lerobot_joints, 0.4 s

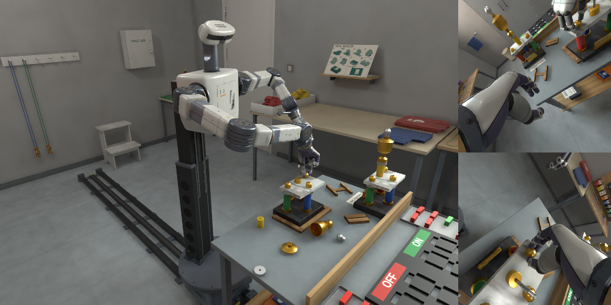R joints 79 21 -96 92 78 -54 -17, 516 30 171, 13 -21 -97, 6 98 -21, 17, tips 15 30 124, 24 63 126, 6 63 125, -10 40 59, -21 39 54. L joints 63 89 -88 136 41 -45 51, 401 300 202, 0 0 -100, -97 26 0, 35, tips 15 -22 124, 24 -72 125, 6 -72 126, -10 -40 66, -21 -39 60. Torso joints 809. Base. Camera 870 -1145 775, -50 78 -38, 85 53 -3
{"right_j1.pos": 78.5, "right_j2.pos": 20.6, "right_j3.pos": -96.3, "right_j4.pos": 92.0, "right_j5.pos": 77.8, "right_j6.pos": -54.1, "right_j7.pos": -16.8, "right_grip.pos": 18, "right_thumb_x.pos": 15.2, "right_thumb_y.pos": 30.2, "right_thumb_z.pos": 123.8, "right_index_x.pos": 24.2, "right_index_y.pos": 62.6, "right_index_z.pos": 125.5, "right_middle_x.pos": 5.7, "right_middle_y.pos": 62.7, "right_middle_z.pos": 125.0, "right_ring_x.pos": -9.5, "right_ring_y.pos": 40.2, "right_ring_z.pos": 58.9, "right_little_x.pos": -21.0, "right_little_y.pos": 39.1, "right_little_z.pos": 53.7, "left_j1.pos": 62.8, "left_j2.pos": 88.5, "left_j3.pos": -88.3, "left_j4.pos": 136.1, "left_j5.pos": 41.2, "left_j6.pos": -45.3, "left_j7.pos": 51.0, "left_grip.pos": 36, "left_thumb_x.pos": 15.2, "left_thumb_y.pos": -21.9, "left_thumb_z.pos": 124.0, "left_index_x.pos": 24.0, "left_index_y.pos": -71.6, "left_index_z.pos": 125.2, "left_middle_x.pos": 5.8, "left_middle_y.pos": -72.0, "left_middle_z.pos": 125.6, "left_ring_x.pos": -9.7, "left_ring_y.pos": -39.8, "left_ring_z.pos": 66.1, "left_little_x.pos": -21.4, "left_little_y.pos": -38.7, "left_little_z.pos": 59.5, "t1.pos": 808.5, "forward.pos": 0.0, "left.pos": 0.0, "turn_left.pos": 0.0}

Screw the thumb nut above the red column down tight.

{"right_j1.pos": 76.6, "right_j2.pos": 17.4, "right_j3.pos": -95.1, "right_j4.pos": 96.3, "right_j5.pos": 53.2, "right_j6.pos": -69.0, "right_j7.pos": 43.5, "right_grip.pos": 3, "right_thumb_x.pos": 16.6, "right_thumb_y.pos": 43.0, "right_thumb_z.pos": 120.0, "right_index_x.pos": 22.7, "right_index_y.pos": 55.5, "right_index_z.pos": 122.7, "right_middle_x.pos": 6.4, "right_middle_y.pos": 56.4, "right_middle_z.pos": 122.2, "right_ring_x.pos": -9.7, "right_ring_y.pos": 41.8, "right_ring_z.pos": 56.7, "right_little_x.pos": -20.9, "right_little_y.pos": 40.1, "right_little_z.pos": 52.6, "left_j1.pos": 62.7, "left_j2.pos": 88.4, "left_j3.pos": -88.3, "left_j4.pos": 136.0, "left_j5.pos": 41.1, "left_j6.pos": -45.3, "left_j7.pos": 51.0, "left_grip.pos": 37, "left_thumb_x.pos": 14.8, "left_thumb_y.pos": -21.2, "left_thumb_z.pos": 124.3, "left_index_x.pos": 23.9, "left_index_y.pos": -71.6, "left_index_z.pos": 125.2, "left_middle_x.pos": 5.8, "left_middle_y.pos": -72.0, "left_middle_z.pos": 125.2, "left_ring_x.pos": -9.8, "left_ring_y.pos": -39.9, "left_ring_z.pos": 65.7, "left_little_x.pos": -21.2, "left_little_y.pos": -38.7, "left_little_z.pos": 59.5, "t1.pos": 808.6, "forward.pos": 0.1, "left.pos": -0.1, "turn_left.pos": 0.0}
